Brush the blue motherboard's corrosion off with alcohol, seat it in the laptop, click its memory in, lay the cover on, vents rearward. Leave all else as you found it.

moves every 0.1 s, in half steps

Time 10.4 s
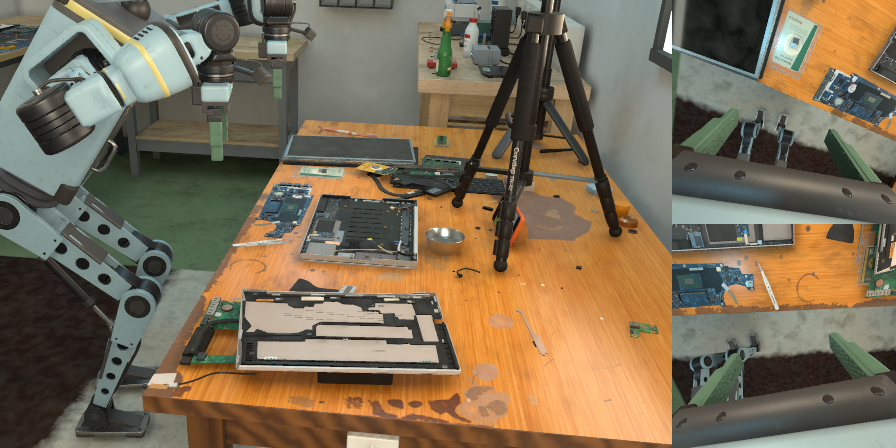C523 R451598560501600500505500400110e388578532 L470598679500600500506500400110e446554751

hold
R510496500501500494500 L507498503500498497500
R527492500501502484500 L517494507503496490500
R557484501499504468500e504500499 L537488513505490479500
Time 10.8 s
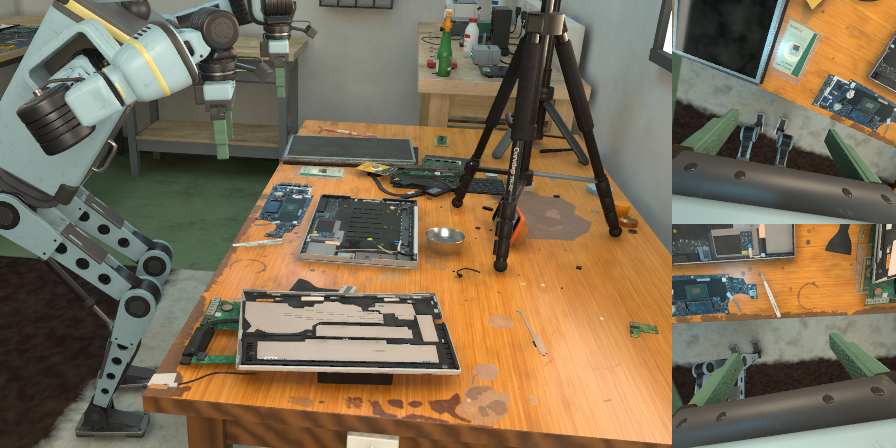C523 R456597560509600500504500400110e388578532 L473597680505600502509501400110e445553751

R589476500500506453500 L560482521507484465500
R604468501502506442500 L576476526510480456500
R604466501502506442500 L581474530510478453500
R586470499502504452500 L578472530509478451500
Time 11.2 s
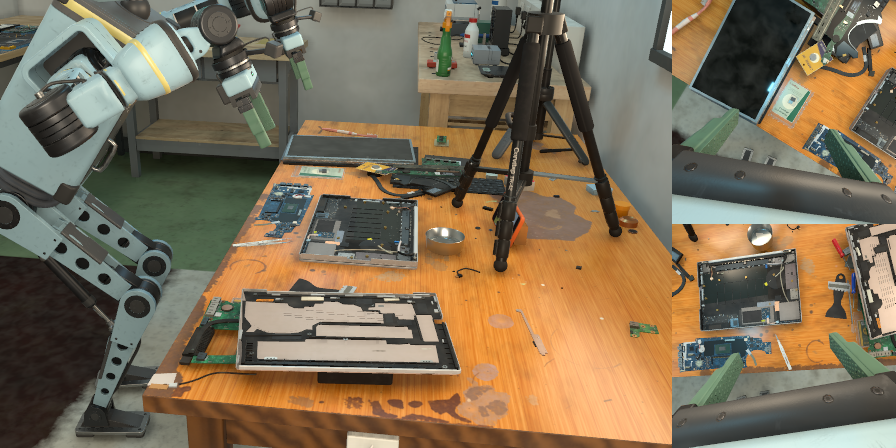C523 R477591560547588500500500400110e389579532 L489592686535593511524502403110e443547752

R559480499501502467500 L572474527508480457500e489476495
R532488499500502480500e488488497 L554478520507486468500
R513494501e486484495 L535484514504490478500
Re493490497 L516492508503494488500
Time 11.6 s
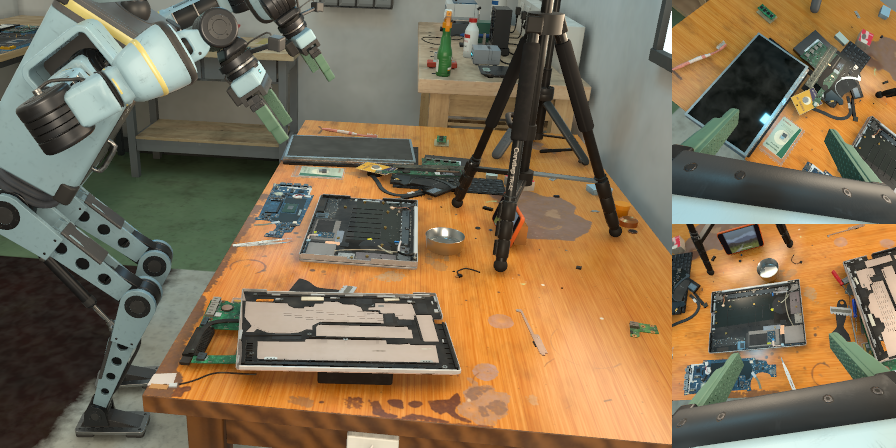C523 R483588560557582499499500400110e388578532 L499588690553583519534500406110e442544751

hold
L502500499
hold
L500500500
L496512515500504503500
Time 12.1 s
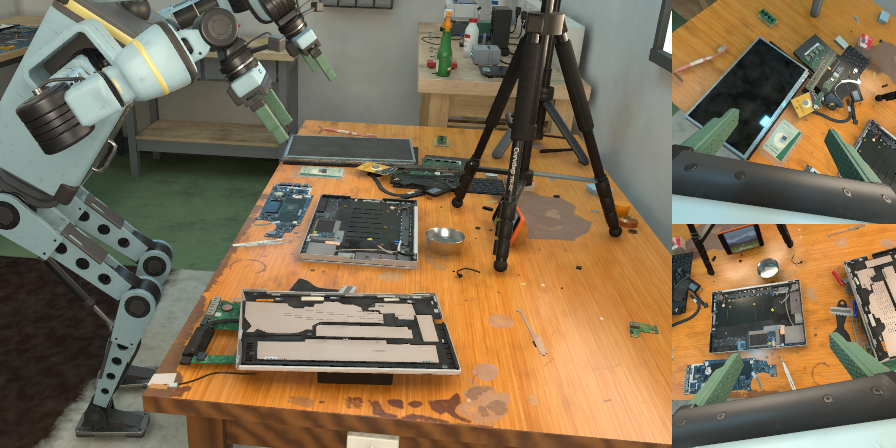C523 R483588560557582499499500400110e388578532 L500588690554582520535500406110e442543750

L488530538502510506460
L481550568504518512500
L475568595505526516500
L475574609504528519500e471540617
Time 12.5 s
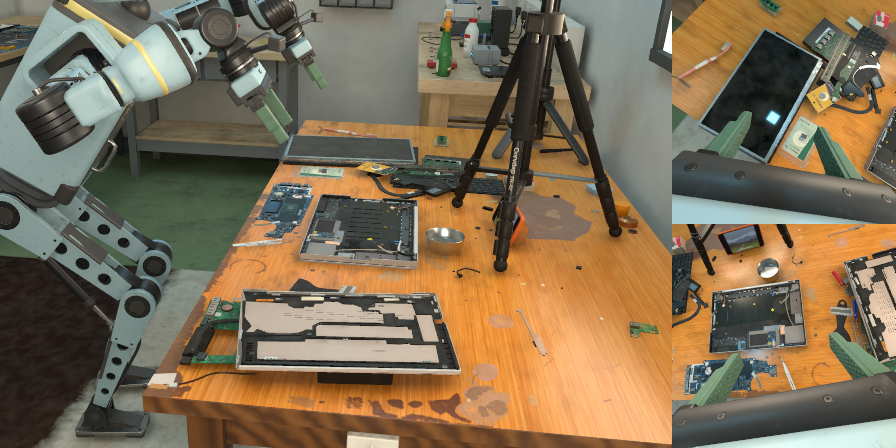C523 R483588560557582500499500400110e388577532 L496598703549586515522505403073e440549767

L482572615502530520500e459538617
L490566616502532520500
L496564617503532518500
L504560621503532518500
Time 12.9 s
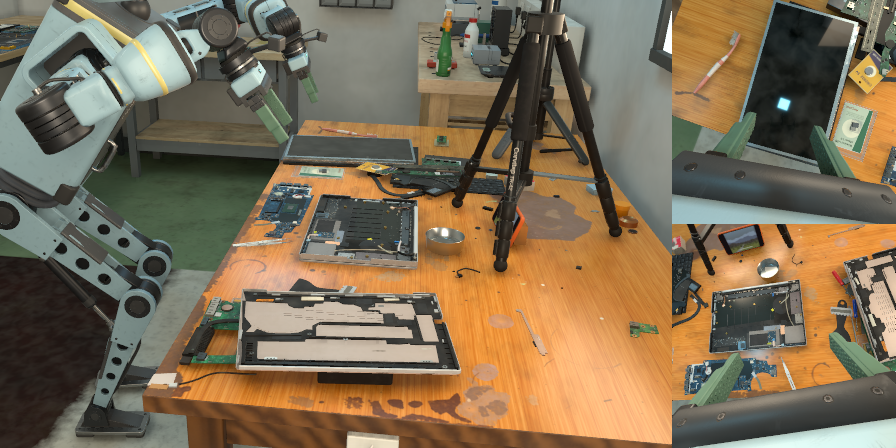C523 R483588560557582500499500400110e388577532 L494613729539592506498508400070e431559790

L512554622500534517500e446538572
L521546621499534516500e454528553
L528540620501534514500
R500500500 L534536621499534513500
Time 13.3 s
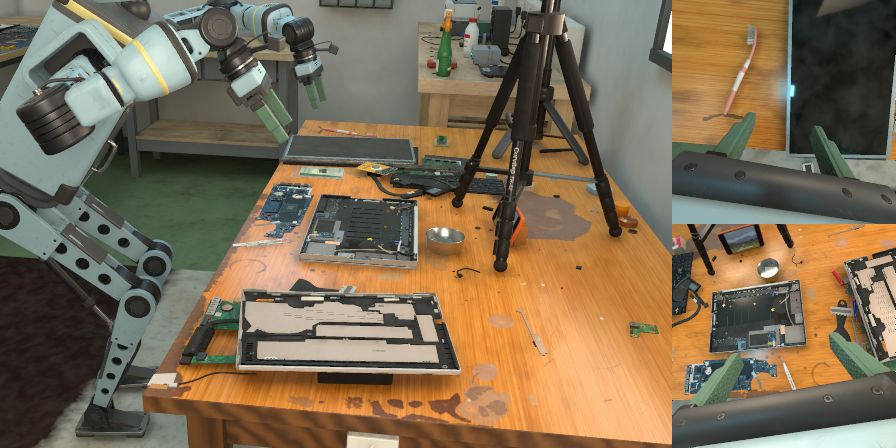C523 R483588560557582500499500400110e388578532 L498624755528596498472506404070e421566803

L540532619498532514500
L536522597498526511500
L528514566499520506500
L516506535501512502500
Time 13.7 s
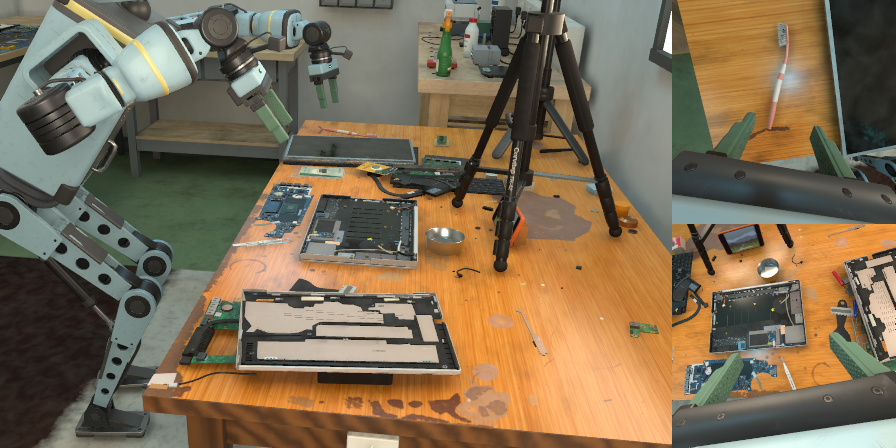C523 R483588560557582499499500400110e388578532 L506629776519598491453501412070e421572803

L507502513
hold
hold
L502502499500500500460
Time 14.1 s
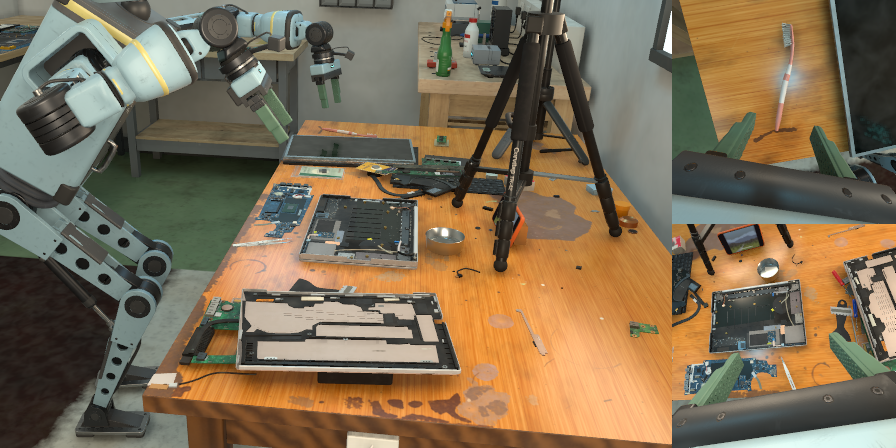C523 R483588560557582499499500400110e388578532 L506629778519598491451501413070e421572803

L508514497501500504460e515496487
L516534495504500509461
L529558492508498514500
L535578490509498519500
